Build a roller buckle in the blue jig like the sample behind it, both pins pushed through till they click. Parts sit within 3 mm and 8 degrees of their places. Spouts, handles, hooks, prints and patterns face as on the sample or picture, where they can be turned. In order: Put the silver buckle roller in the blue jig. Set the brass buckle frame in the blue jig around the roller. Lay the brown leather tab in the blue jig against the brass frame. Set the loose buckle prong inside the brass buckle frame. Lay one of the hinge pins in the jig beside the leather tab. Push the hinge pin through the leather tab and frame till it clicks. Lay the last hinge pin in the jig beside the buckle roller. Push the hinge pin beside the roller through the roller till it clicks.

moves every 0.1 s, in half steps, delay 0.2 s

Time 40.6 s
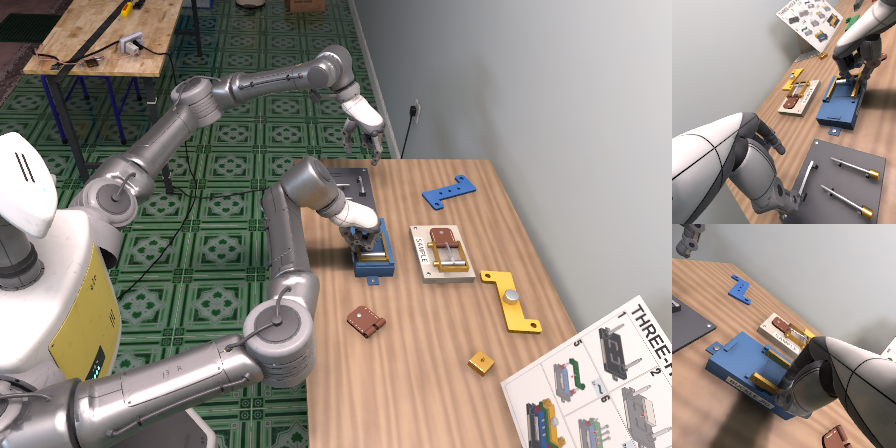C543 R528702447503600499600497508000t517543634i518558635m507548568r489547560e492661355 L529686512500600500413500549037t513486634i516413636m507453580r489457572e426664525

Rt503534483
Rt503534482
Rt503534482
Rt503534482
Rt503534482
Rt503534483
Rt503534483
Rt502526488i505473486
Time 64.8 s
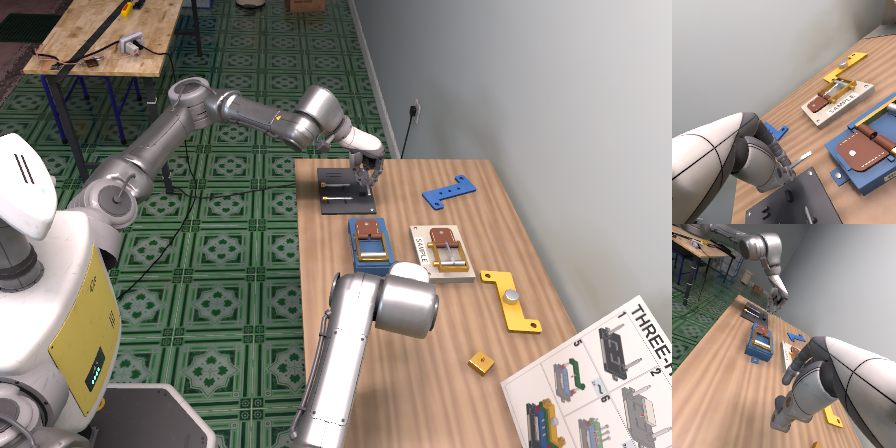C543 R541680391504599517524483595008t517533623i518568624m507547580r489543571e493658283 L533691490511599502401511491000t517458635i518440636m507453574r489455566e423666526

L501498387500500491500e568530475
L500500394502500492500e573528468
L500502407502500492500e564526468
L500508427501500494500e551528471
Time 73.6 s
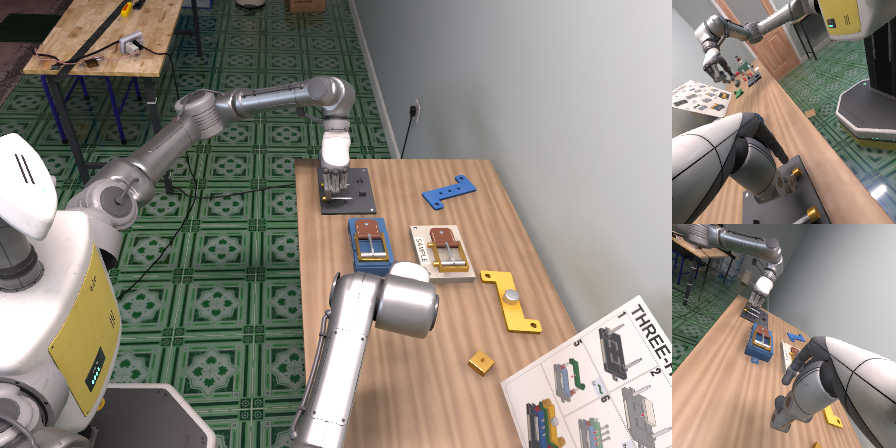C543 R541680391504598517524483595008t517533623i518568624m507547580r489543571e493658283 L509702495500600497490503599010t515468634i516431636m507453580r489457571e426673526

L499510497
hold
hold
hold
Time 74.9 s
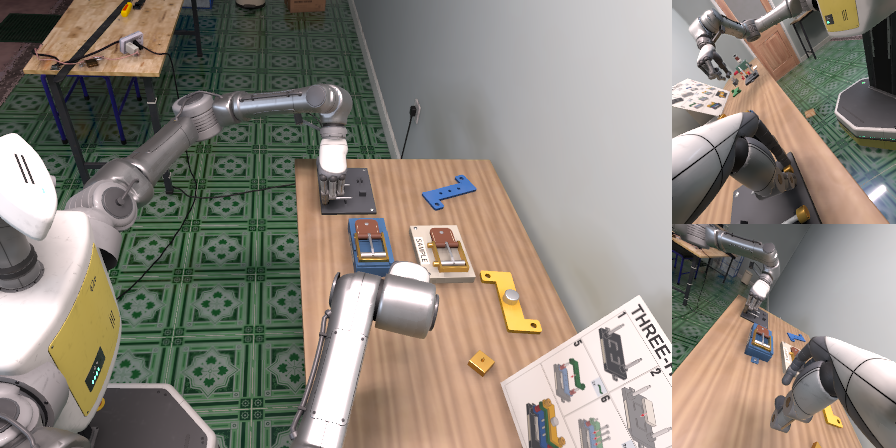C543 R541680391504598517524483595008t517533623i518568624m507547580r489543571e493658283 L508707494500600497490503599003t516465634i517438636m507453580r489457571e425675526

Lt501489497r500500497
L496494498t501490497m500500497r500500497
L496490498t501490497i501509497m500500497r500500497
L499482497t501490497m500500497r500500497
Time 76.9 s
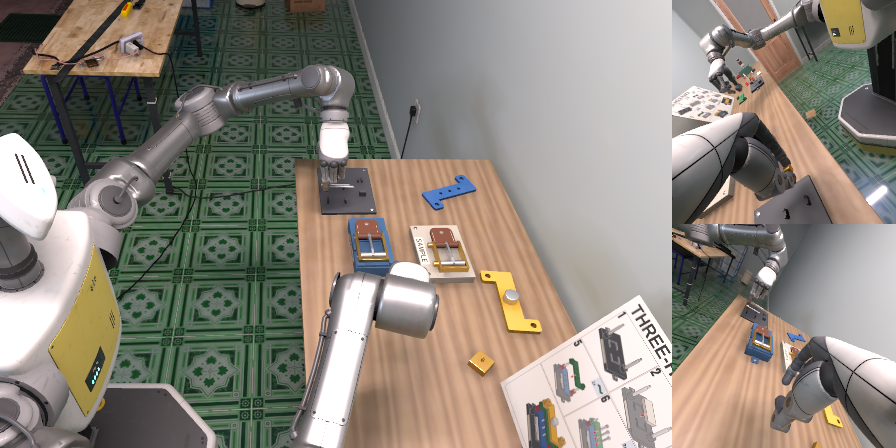C543 R541680391504599517524483595008t517533623i518568624m507547580r489543571e493658283 L508692489501600497491503600001t516463634i517439635m507452568r489453560e428670525

L494504393499500497500t500491498
L493514404t500490497
L495530427499500497500t500490497
L497546456t500490497
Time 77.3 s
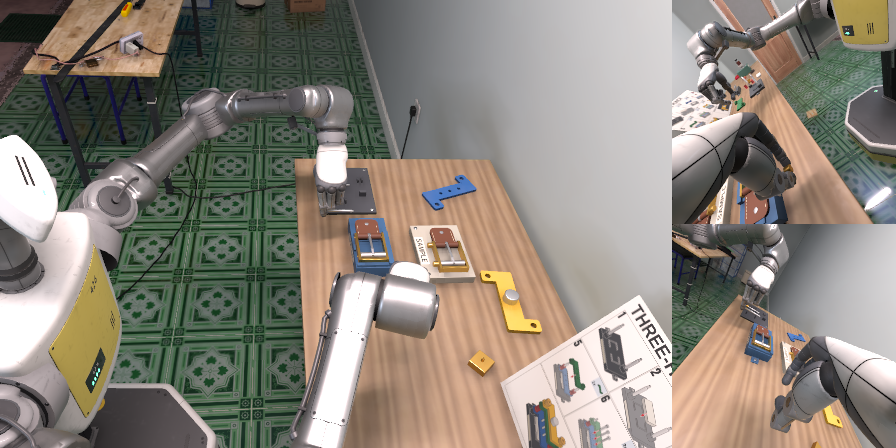C543 R541680391504598517524483595008t517533623i518568624m507547580r489543571e493658284 L507691466502600498490502599002t516463634i517439635m507452568r489453560e432671523

L497548479t500491497
L497534492t500491497
L497518496t500491497
Lt500490497
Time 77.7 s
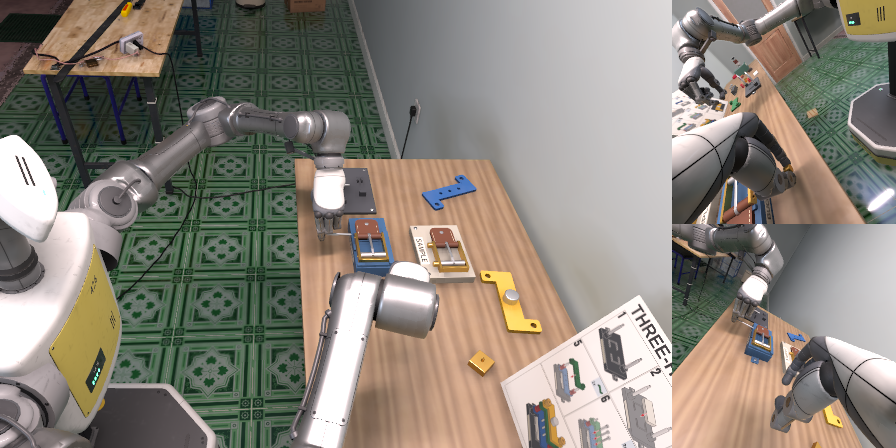C543 R541680391504599517524483595008t517533623i518568624m507547580r489543571e493658284 L507701455502600498490502599001t516463634i517439635m507452568r489453560e434676523

L498500499t500490497
Lt500490497
Lt500490497
Lt500490497
Lt500490497
Lt500490497
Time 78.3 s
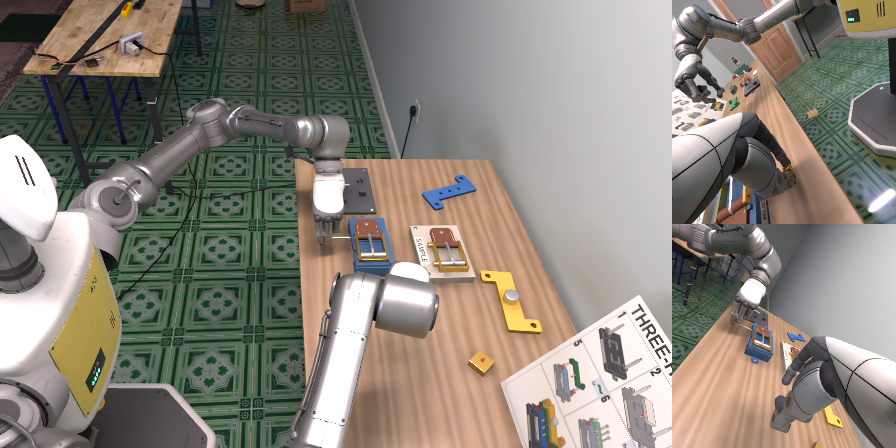C543 R541680391504598517524483595008t517533623i518568624m507547580r489543571e493658284 L507703455503600498490502599001t516463634i517439635m507452568r489453560e434677523

Lt500490497
Lt500490497
Lt500490497
L499496497499500497500t500490497
L504496497501500494500t500490497
L505496498t500490497
L505498498t500490497
L507498499t500490497
L510498498t500490497
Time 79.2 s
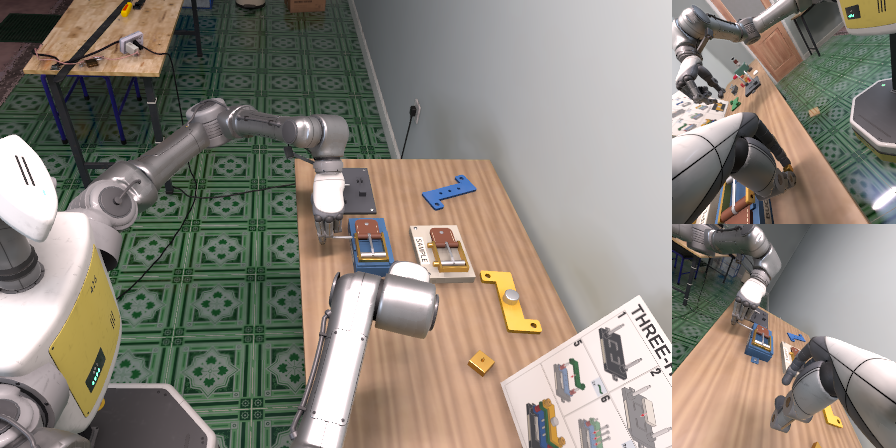C543 R541680391504598517524483595008t517533623i518568624m507547580r489543571e493658284 L508703455505600498490502599001t516463634i517439635m507452568r489453560e434677523

L512498499t500490497
L513498500501500498500t500490497
L515498501t500490497
L516498499t500490497
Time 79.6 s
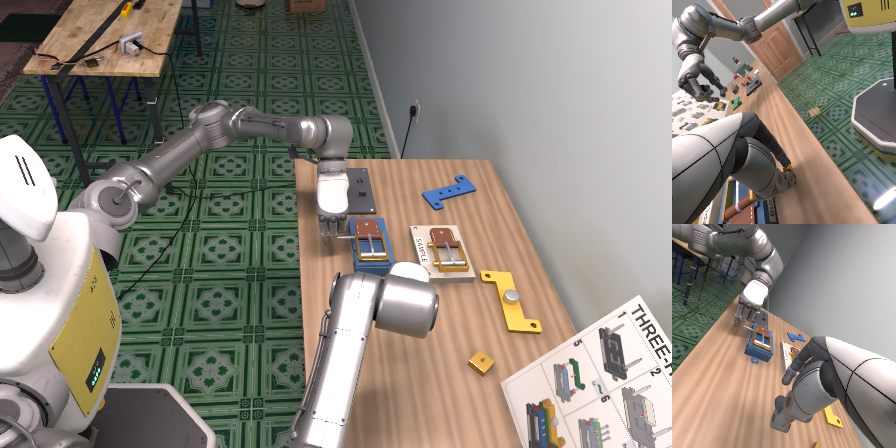C543 R541680391504598517524483595008t517533623i518568624m507547580r489543571e493658284 L510703455505600498490502599001t516463634i517439635m507452568r489453560e436678522

L519498498t500490497
L522496500t500490497
L520496501t500490497
L513498500t500491497
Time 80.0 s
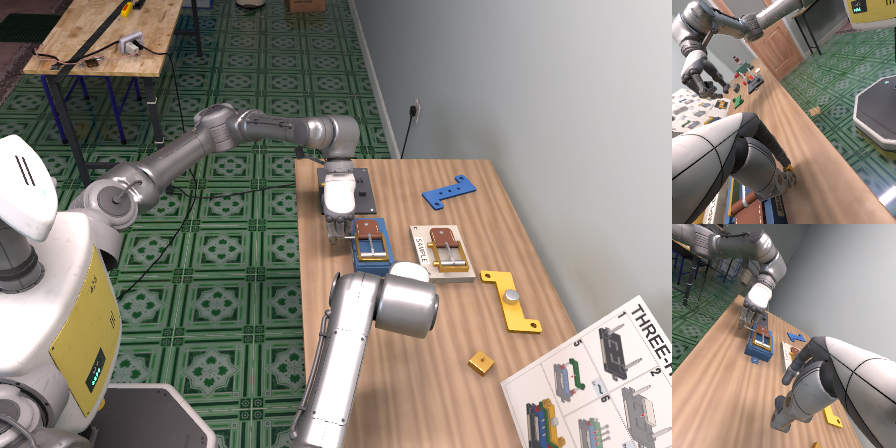C543 R541680391504598517524483595008t517533623i518568624m507547580r489543571e493658284 L514703456506600498490502599001t516463634i517439635m507452568r489453560e439679520

L509498500t500490497
Lt500490497
Lt500491497
Lt500491497
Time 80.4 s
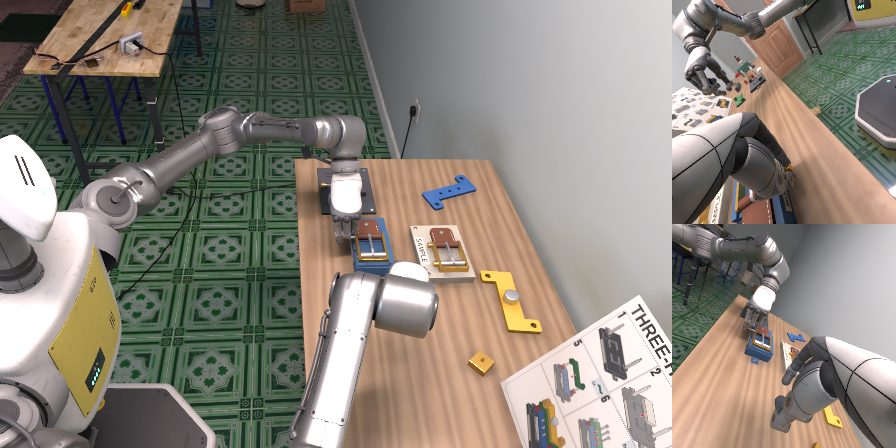C543 R541680391505598517524483595008t517533623i518568624m507547580r489543571e493658284 L517703456506600498490502600001t516463634i517439635m507452568r489453560e442679519

Lt500491497
Lt500491497
Lt500491497
Lt500490497
Lt499490497
Lt500495499i501505499
Lt500501500i500501500
Li500499500
hold
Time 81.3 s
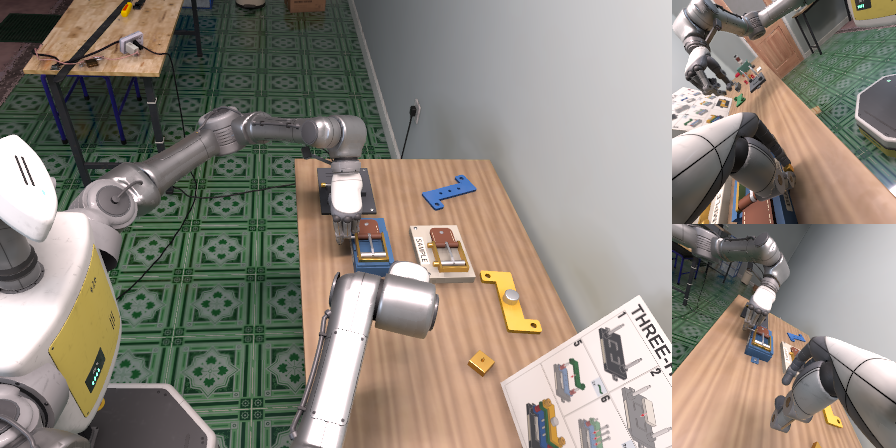C543 R541680391504598517524483595008t517533623i518568624m507547580r489543571e493658284 L517703456506600498490502600002t516463634i518439636m507452568r489453560e442679519

Lt500501500i500499500
hold
L494498499
L486498498
L479498497
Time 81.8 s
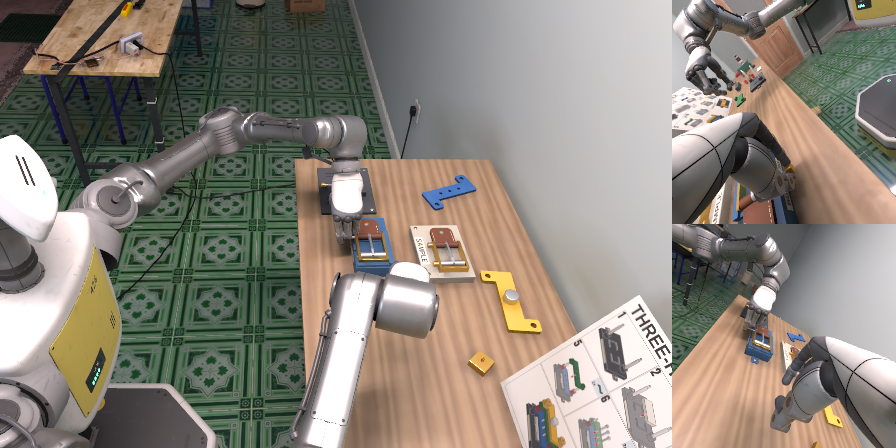C543 R541680391504598517524483595008t517533623i518568624m507547580r489543571e493658284 L518703456506600498490502599004t516465634i518437636m507452568r489453560e442679519

L479498497t500499500
L483498499i499497500m500500502r500502505
Lm500501508r500503507
Li499497500m500501505r500503507
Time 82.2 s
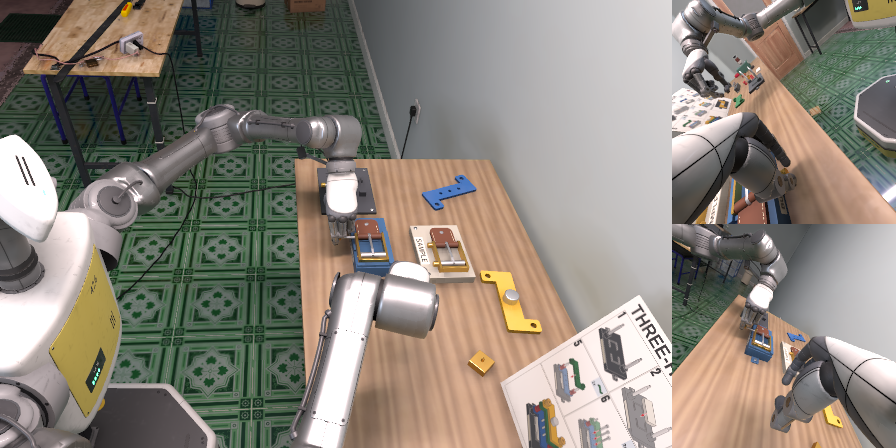C543 R541680391504598517524483595008t517533623i518568624m507547580r489543571e493658284 L514703456506600498490502599005t516465634i518437636m507452568r489453560e439679520

Lt500501501r500501506
Lm499501504r500500504
Lt500498500i500504500m499500506r500500503
Lt501495500i501505500
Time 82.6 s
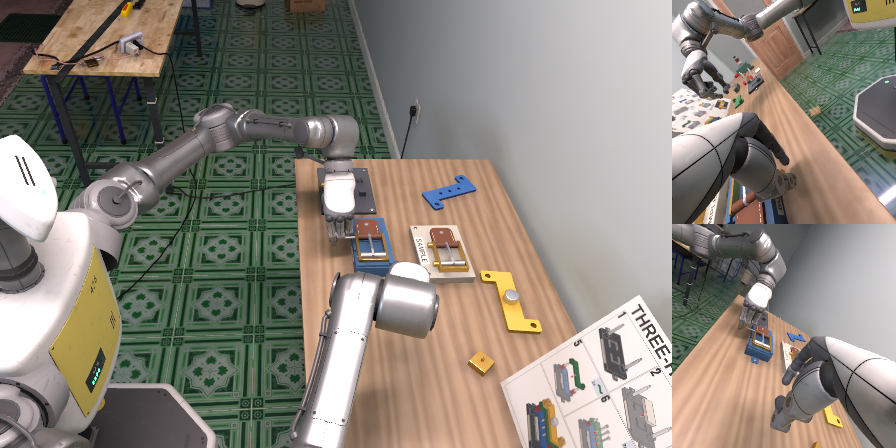C543 R541680391504598517524483595008t517533623i518568624m507547580r489543571e493658284 L514703456506600498490502599005t516465634i517434636m507453574r489457568e438679521

Lt501495500i501506500
Lt501496500i501506500m500500501
Lt501496500i501506500
Lt501496500
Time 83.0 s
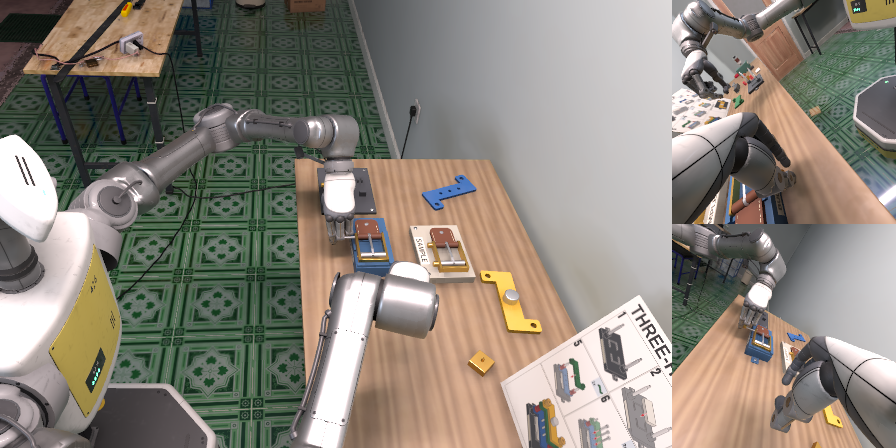C543 R541680391504598517524483595008t517533623i518568624m507547580r489543571e493658284 L513703456506600498490502599000t517461634i517438636m506453580r489457571e438679521

L501498498t501496500i500503499
L507498499t501496500e509500495
L513498500t501492497i502510496m500500499r500500499e512498494
L518496500t501491496i502512496m500500496r500500497
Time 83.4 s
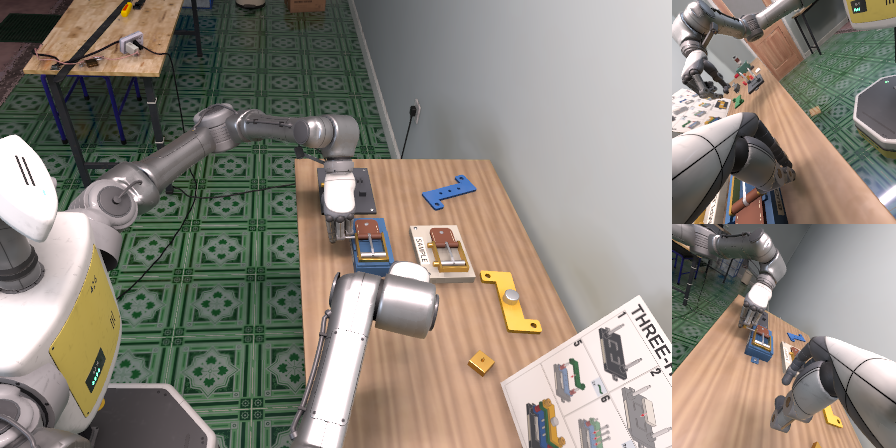C543 R541680391504598517524483595008t517533623i518568624m507547580r489543571e493658284 L514703456506600498490502599000t517458635i518444636m506453580r489457571e439679521

L522498500t502479490i504525489
L526498501t504468484i507535481m500500497r500500497
L527500500t504467483m500500497r500500497
L524498500t504468484m500500497r500500497
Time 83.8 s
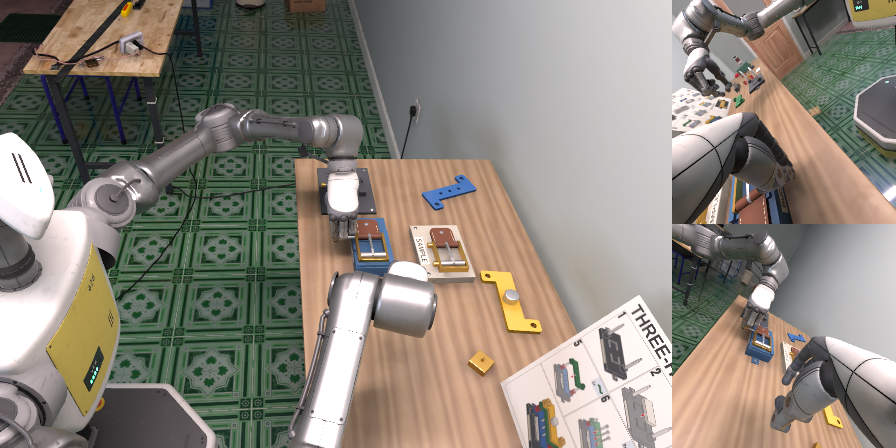C543 R540680391505598517524483595008t517533623i518568624m507547580r489543571e493658284 L516702456506600498490502599000t517456634i519445635m506453577r489457569e441678520

L522496500t504467483i507533481m500500497r500500497
L524496500t504467483m500500497r500499497
L524498500t504467483m500500497r500499497
L525498499t504467483m500500497r500499497
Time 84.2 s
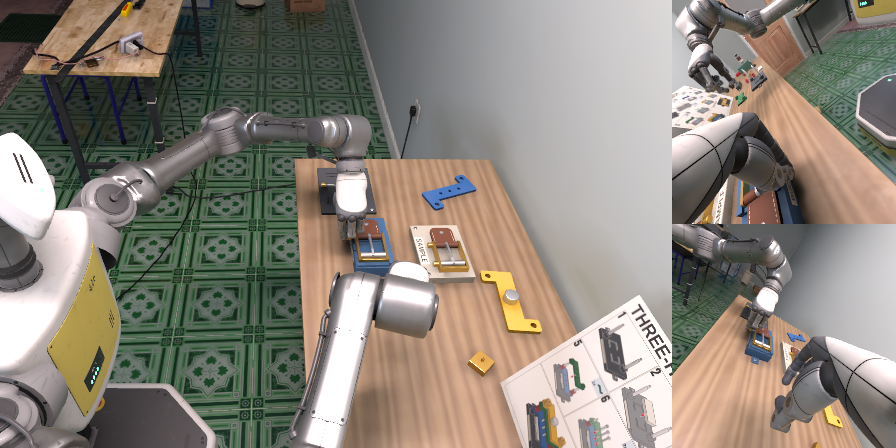C543 R541680391504598517524483595008t517533623i518568624m507547580r489543571e493658284 L520703457505600498490502599000t517456634i518446635m507453574r489457566e444679518

L523496498t504467483m500499497r500499498
L529496500t504467483
L529498500t504467483r500498499
L529498500t504467484m500499499
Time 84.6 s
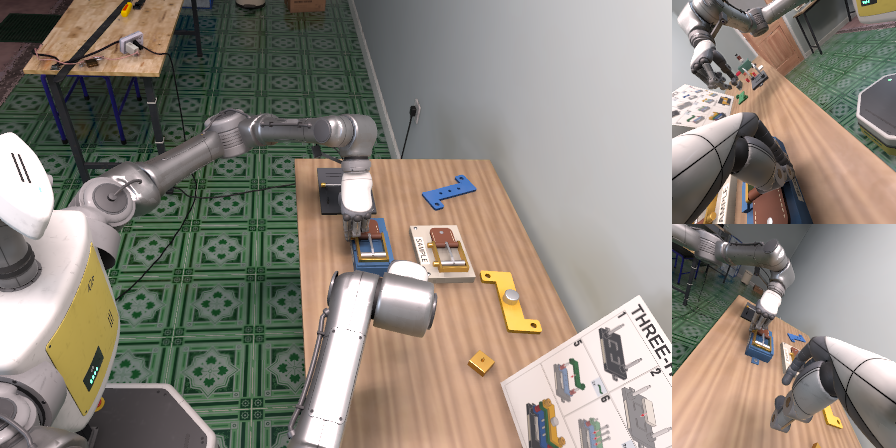C543 R540680391505598517524483595008t517533623i518568624m507547580r489543571e493658284 L523702457505600498490502600000t518456634i519446635m507453569r489455561e447680516

L525498499t504467484
L519498498t504467484
L506498496t504467483
L491496496t504467483
